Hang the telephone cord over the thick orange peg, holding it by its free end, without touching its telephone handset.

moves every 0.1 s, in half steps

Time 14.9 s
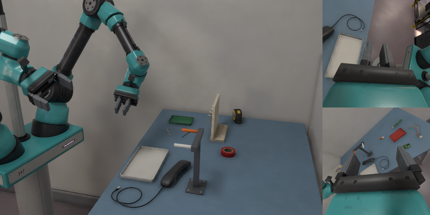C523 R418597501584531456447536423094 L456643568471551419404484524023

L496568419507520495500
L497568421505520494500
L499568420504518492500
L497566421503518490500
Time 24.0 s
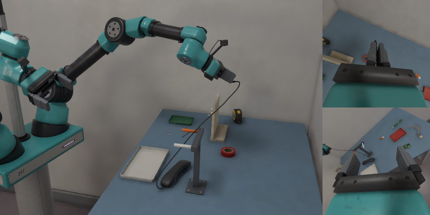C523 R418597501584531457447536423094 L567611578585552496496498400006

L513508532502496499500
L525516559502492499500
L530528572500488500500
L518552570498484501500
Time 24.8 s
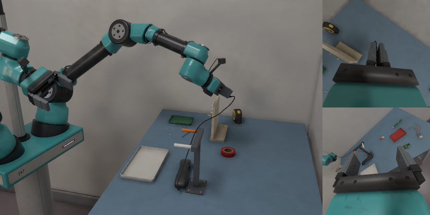C523 R418597501584531456447536423094 L567636596582555513517499401006

L456594480503490505500
L455592478504498502500
L453594479504506499500
L456586483503516498500
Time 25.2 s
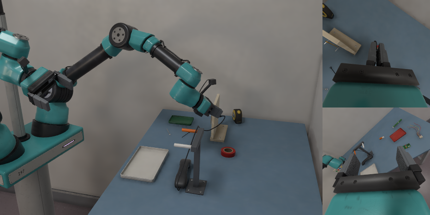C523 R418597501584531457447536423094 L557657591582555514516502401006

L457580484502526499500
L461570486501532502500
L465562488501534504500
L467558489499534506500
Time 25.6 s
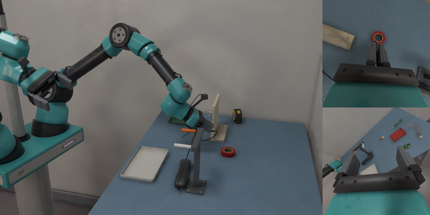C523 R418597501585531457447536423094 L549671588583556494491502400006

L469556490499534506500
L472552488499534506500
L476550487499534506500
L479554488499528506500
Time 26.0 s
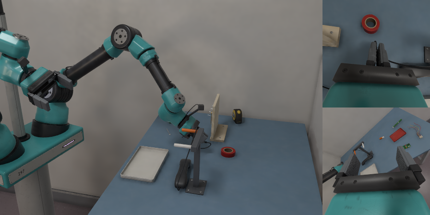C523 R418597501585531457447536423094 L543683586576559473466500406006

L486554490501520504500
L491546494501510502500
L496536498
L499520498
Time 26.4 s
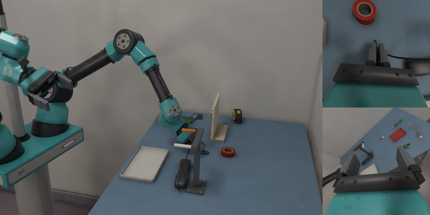C523 R418597501584531456447536423094 L542693584573560468460500408006

hold
hold
hold
L500500500500500500524
hold
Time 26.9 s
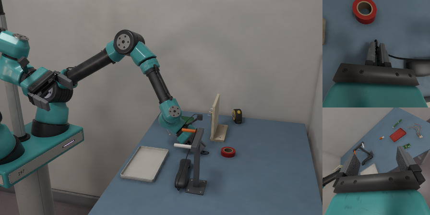C523 R418597501584531457447536423094 L542693584573560468460500408010

hold
hold
hold
hold
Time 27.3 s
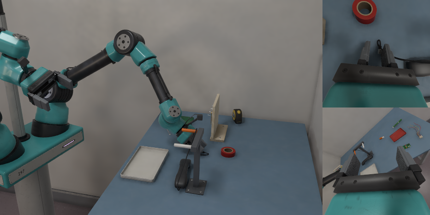C523 R418597501584531457447536423094 L542693584573560468460500408030

L498498501
L492486503
L483472507
L470458514
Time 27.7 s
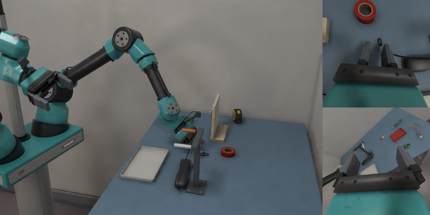C523 R418597501584531457447536423094 L539689586573560468460500408030

L458448520
L446440524
L440438526
L437438528
